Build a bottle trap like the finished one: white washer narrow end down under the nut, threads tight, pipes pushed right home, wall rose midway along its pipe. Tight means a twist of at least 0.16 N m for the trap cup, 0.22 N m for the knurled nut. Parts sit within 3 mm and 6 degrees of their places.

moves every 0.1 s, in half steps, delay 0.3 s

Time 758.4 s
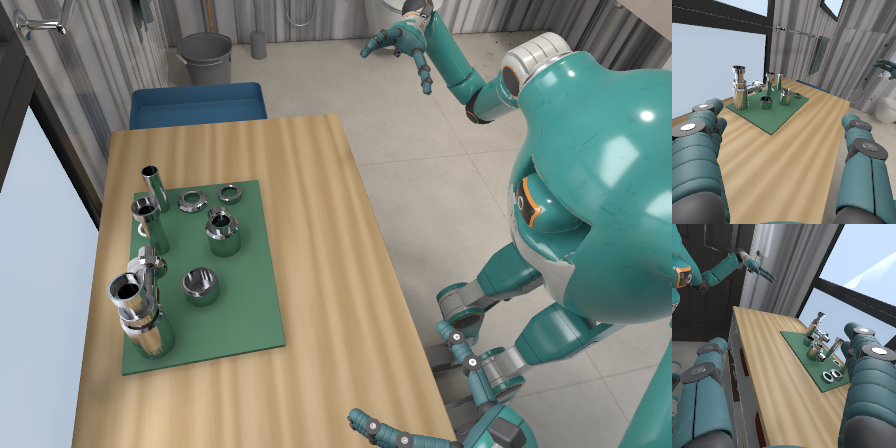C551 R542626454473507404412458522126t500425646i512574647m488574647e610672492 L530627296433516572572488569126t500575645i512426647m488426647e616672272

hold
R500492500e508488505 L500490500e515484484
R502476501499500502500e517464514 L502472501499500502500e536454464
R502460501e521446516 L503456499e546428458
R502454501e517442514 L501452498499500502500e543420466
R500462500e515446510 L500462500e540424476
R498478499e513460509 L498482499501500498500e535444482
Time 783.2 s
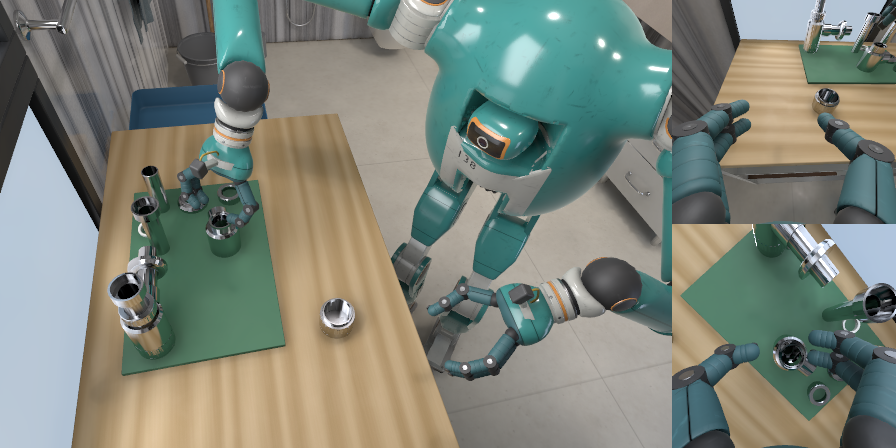C551 R457654377475593474411489544048t500467629i512532631m488531631e468582465 L553655322413547487485500599075t500547645i512454646m488454646e667663344

R404516540513480492500e496508481
R413534539514480490500
R434558528511480490500
R457570518510482492500
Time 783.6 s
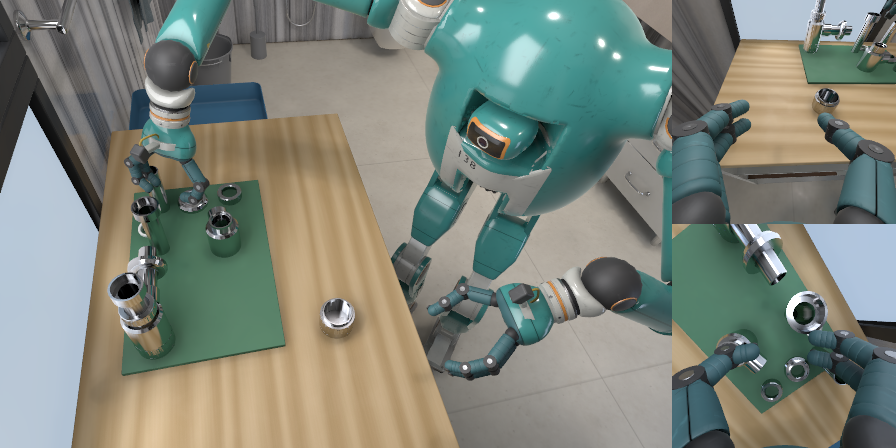C551 R435654386484597480406492532048t500467629i512532631m488531631e468582467 L553655322413547487485500599075t500547645i512454646m488454646e667663344

R477564509509486494500
R491550503505490496500
R497532501
R500518500503498499500
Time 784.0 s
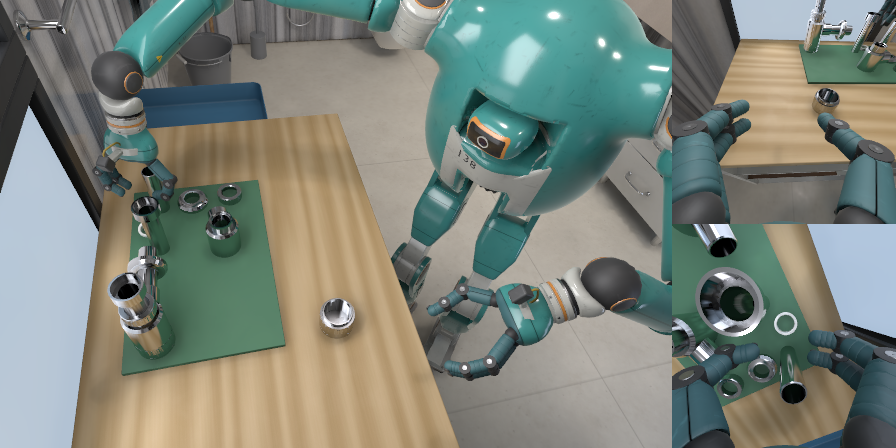C551 R421665393495599486402498518048t500467629i512532631m488531631e466589459 L553655322413547487485500599075t500547645i512454646m488454646e668663344

R500508500
hold
hold
R500500500
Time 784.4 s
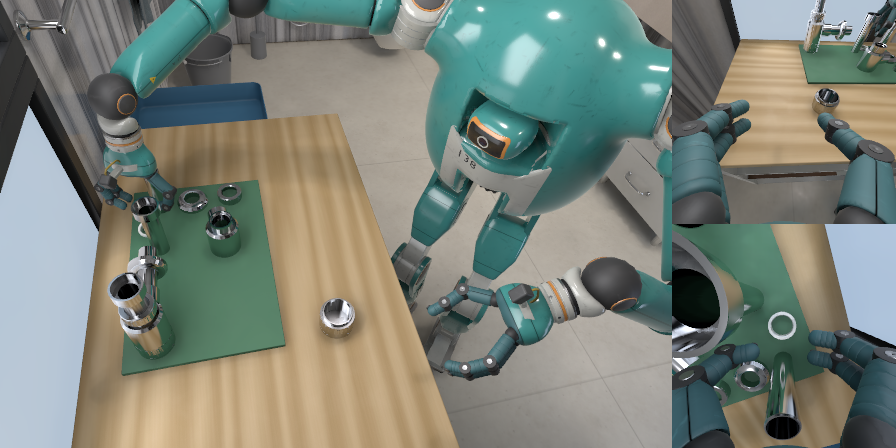C551 R420673393498599489401500513048t500467629i512532631m488531631e466594455 L553655322413547487485500599075t500547645i512454646m488454646e667663344

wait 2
R501510498497502501500
R504520498494506501500
R502526497
R502530494497502501500
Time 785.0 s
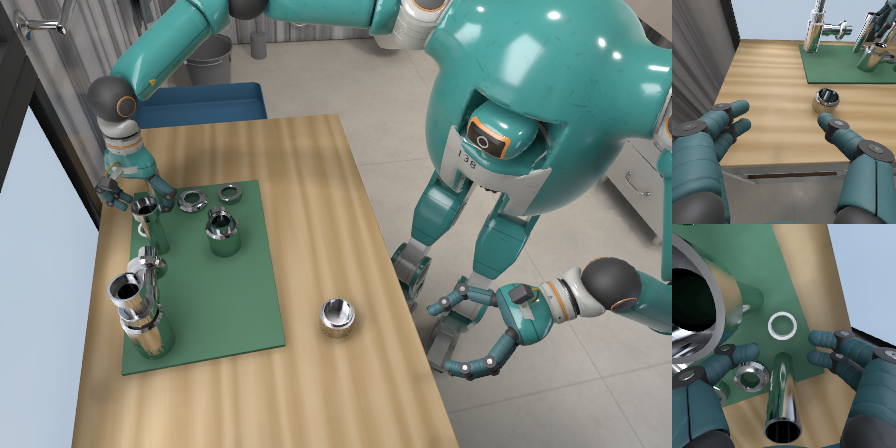C551 R420674393498599489401500513048t500467629i512532631m488531631e466594455 L553655322413547487485500599075t500547645i512454646m488454646e668663344

R502534494
R499534494
R499532494
R499530497
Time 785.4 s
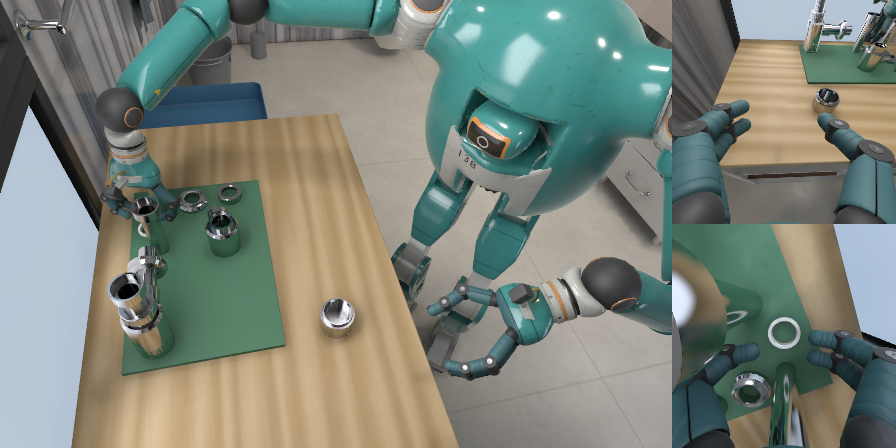C551 R420681392498599486401500516048t500467629i512532631m488531631e466597454 L553655322413547487485500599075t500547645i512454646m488454646e668663344

R499520497
R499512497t500504500i500496500m500497500
Rm500496500
R500502500t500504500i500495500m500495500
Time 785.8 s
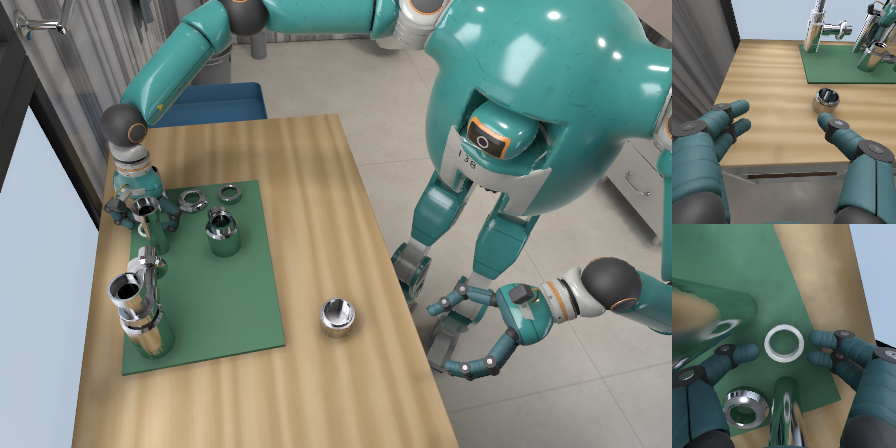C551 R420687391498599486401500516048t500467629i512532631m488531631e466601452 L553655322413547487485500599075t500547645i512454646m488454646e668663344

Rt500506500i500495500m500495500
Ri500495500m500495500
Rt500499500i500495500m500499500
Rt500498500i500499500m500499499
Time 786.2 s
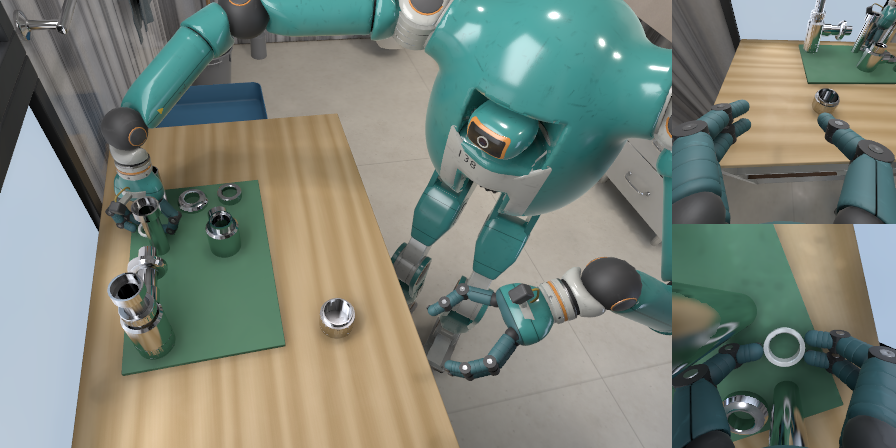C551 R420688391498599486401500516039t500471629i512527631m488527631e466602451 L553655322413547487485500599075t500547645i512454646m488454646e668663344

Rt500501499i500499499m500497499
R500500500t500504499i500499499m500497499 L499502502
R501492503 L493506507499500502500
R501482503t500504499i500497499m500497499 L483514515499500504500
R501474503m500497499 L466530530499500509500
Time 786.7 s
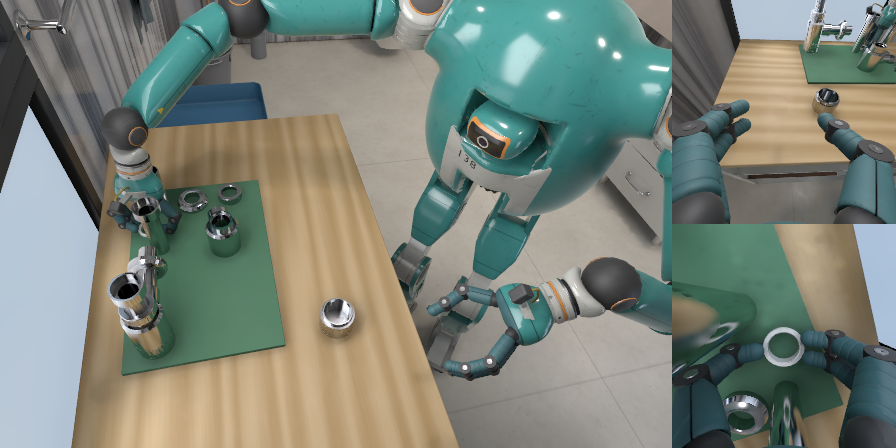C551 R420688391498599486401500516036t500472629i512524631m488525631e466601452 L553655322413547487485500599075t500547645i512454646m488454646e668663344

R501470503 L452544545498500511500
R499468504 L440554556498500513500
R499468504 L434558562498500518500
R502470504 L436558561496500517500
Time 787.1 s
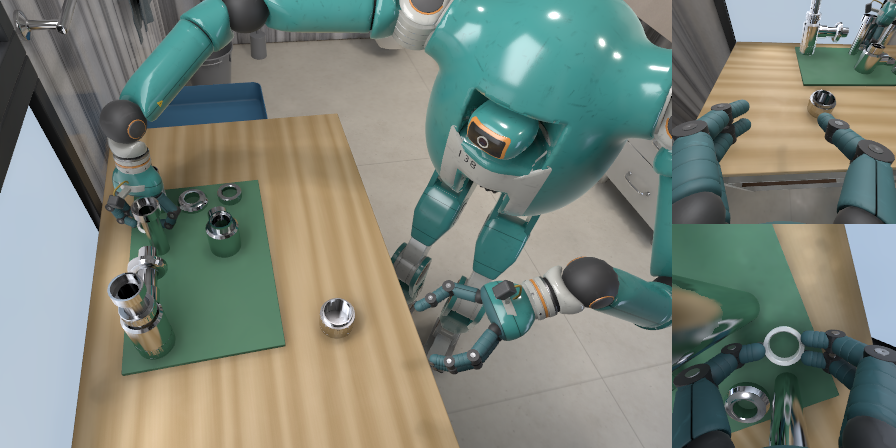C551 R420683391497599486401500516035t500473630i512524631m488525631e466599454 L546661328410542486485500599075t500547645i512454646m488454646e664669351

R501466503501496498500 L442554556497500515500
R499452502501486498500 L453542546498500511500e470522557
R502438501502474501500e501468506 L465532535500500507500e473518552
R507420500502462501500 L479520522499500504500e481512540
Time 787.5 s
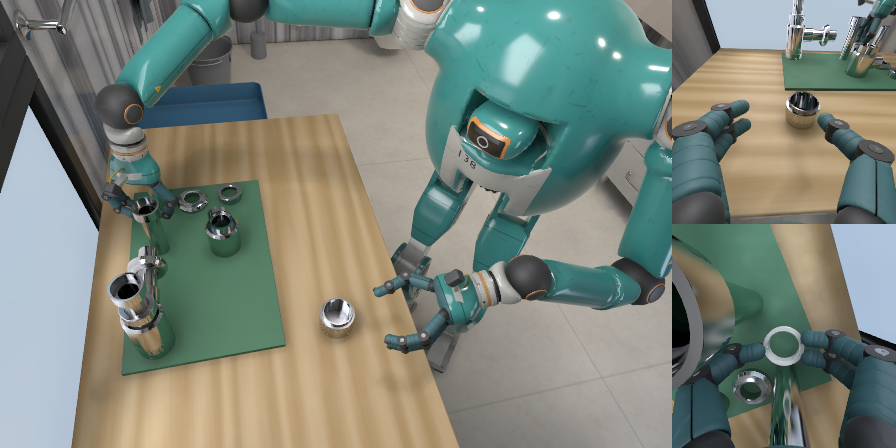C551 R420677392498599486401500515035t500473630i512524631m488525631e466596456 L533671340406532486485500599075t500547645i512454646m488454646e658675363

R515408495503452499500 L488512511499500504500e488506526
R543418490503444499500 L494506506e494502513
R573438483503440499500 Le498500503
R592466479503446499500
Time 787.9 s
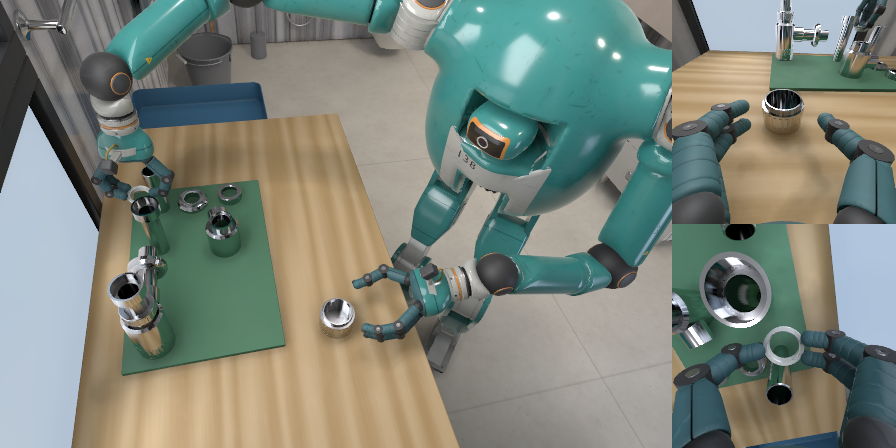C551 R421661392500599487400499493035t500473630i512524631m488525631e466590457 L526677346405526485485500599075t500547645i512454646m488454646e652679374

R599488476501452498500
R601508477501452498500
R598522478499450497500
R576540483499450497500
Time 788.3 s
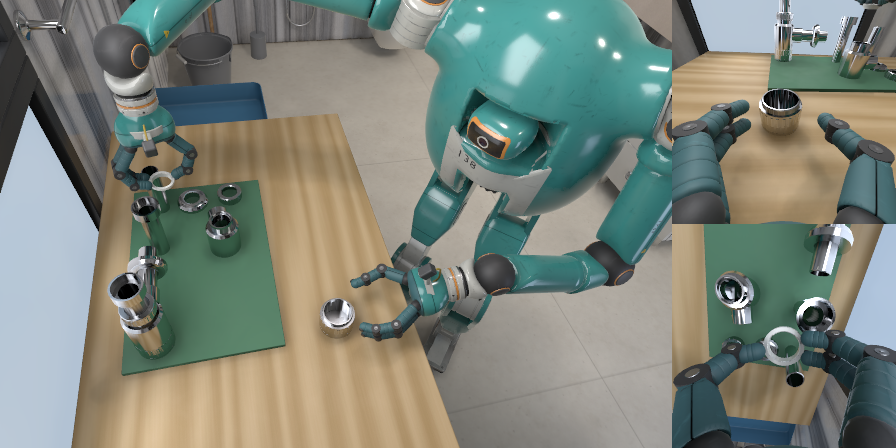C551 R437650389505599490412500452035t500473630i512524631m488524631e467583461 L526678347404526485485500599075t500547645i512454646m488454646e651680376

R551554488497454498500
R529554492497464498500
R513540499498476499500
R504528501500486500500
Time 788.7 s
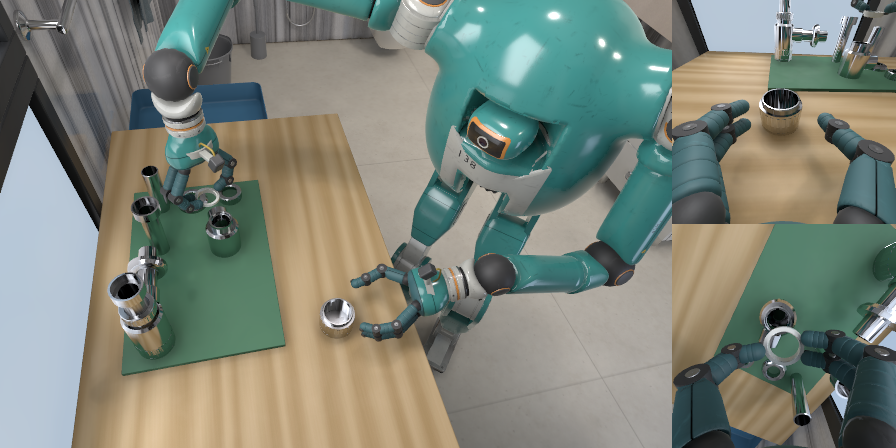C551 R457658385510599492439500421035t500473630i512524631m488524631e467585461 L526678347405526485485500599075t500547645i512454646m488454646e652680376

R501518498500492500500
hold
hold
hold
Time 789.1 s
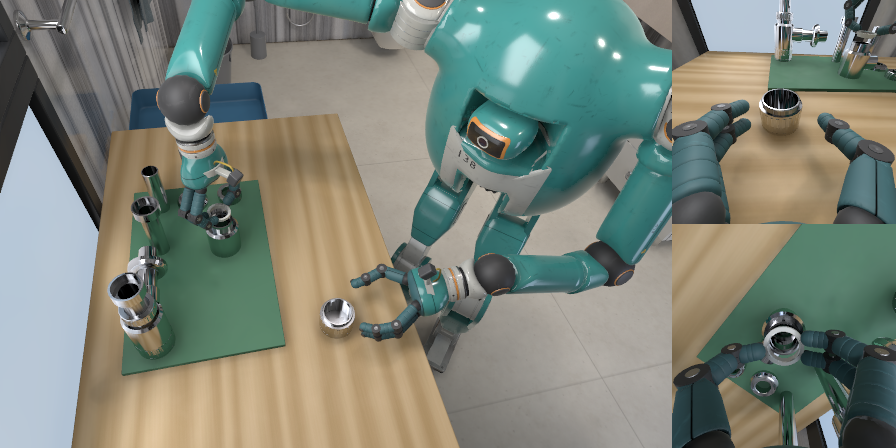C551 R459664384511599493450500414035t500473630i512524631m488524631e466588460 L526678347405526485485500599075t500547645i512454646m488454646e651680376

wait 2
R500502500501500496500
R500506500504500491500
R500508500505500492500
R501508498504500493500
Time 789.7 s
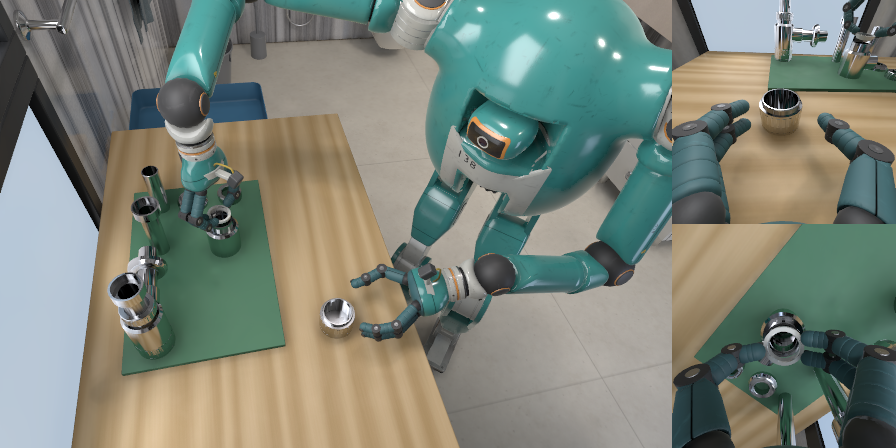C551 R459665384512599493450500413035t500473630i512524631m488524631e466588459 L526678347405526485485500599075t500547645i512454646m488454646e652680376

R500508500503500495500
R502508501m500499500
Rt500501500i500499500
Rt500499500i500501500m500501500
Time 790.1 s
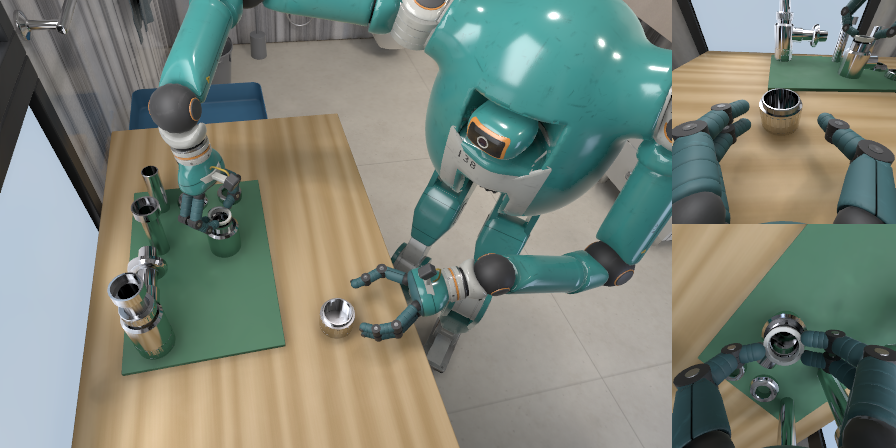C551 R459666384518598496450505413035t500473630i512524631m488524631e466590457 L526678347405526485485500599075t500547645i512454646m488454646e652680376

R500500500t500497500i500502500m500502500
Rt500496500i500504500m500504500
Rt500495500i500505500m500505500
Ri500506500m500505500
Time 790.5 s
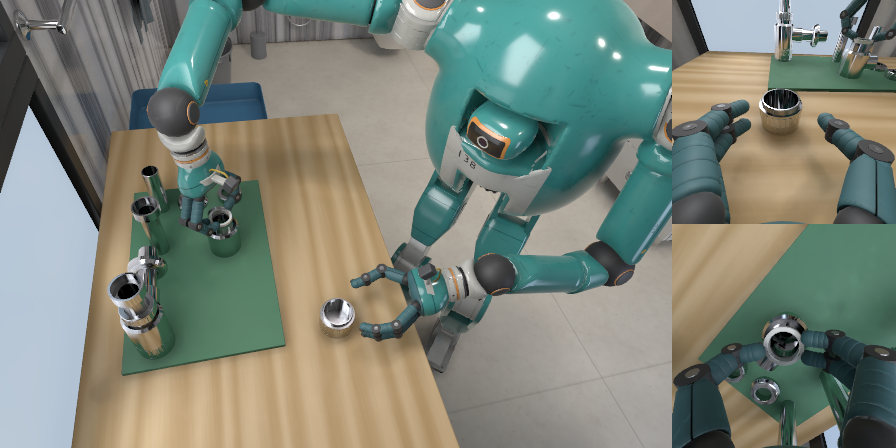C551 R459667384519598497450506413035t500472630i512524631m488525631e466591456 L526678347405526485485500599075t500547645i512454646m488454646e652680376

hold
hold
hold
hold
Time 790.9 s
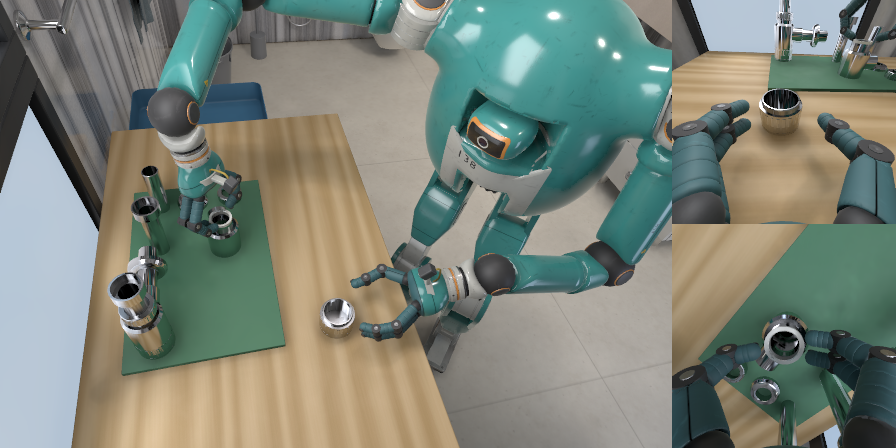C551 R459667384519598497450506413045t500468630i512529631m488530631e466591456 L526678347405526485485500599075t500547645i512454646m488454646e652680376

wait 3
R500500500499500504500 L499514494e497502508
R500502500502500508500e500490500 L495528490e492502512
R502504501503500514500 L473528490e473502504
R503506499504500519500 L452520490t500495500i500504500m500504500e455498492
R502508501504500519500 L455514492i500505500m500505500e458496492
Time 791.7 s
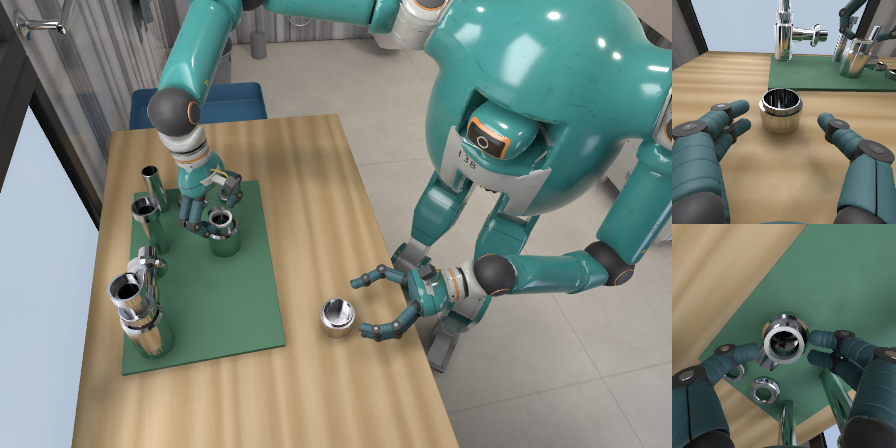C551 R459667384517598497450506413048t500467630i512532631m488532631e466590456 L526679346405526485485500599075t500547645i512454646m488454646e651680376

R500506500504500517500 L472506496t500495500i500505500m500505500e473496494
R502510501 L487504498t500495500i500505500m500505500e485500497
R502512501499500504500t500504500i500496500m500497500 Lt500495500i500505500m500505500e496500499
R500512500501500503500t500505500i500495500m500496500 Lt500495500i500505500m500505500
